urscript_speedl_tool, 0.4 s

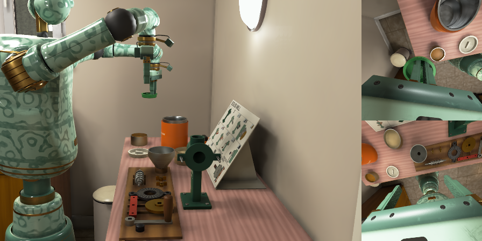R -124 153 1421, 0 100 0, 11 0 -99, 110. L -135 283 1933, 0 100 1, -38 1 -93, 8. Base. Camera 530, 0 21 98, 100 -2 0

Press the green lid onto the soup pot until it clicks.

speedl(in_tool([0.000, 0.000, 0.000, 0.00, 0.00, 0.00]), a=5) # right
rq_move(0) # right
speedl(in_tool([-0.017, 0.099, 0.215, -0.01, 0.00, 0.02]), a=5) # left
rq_move(255) # left
set_base([0.000, 0.000, 0.000])
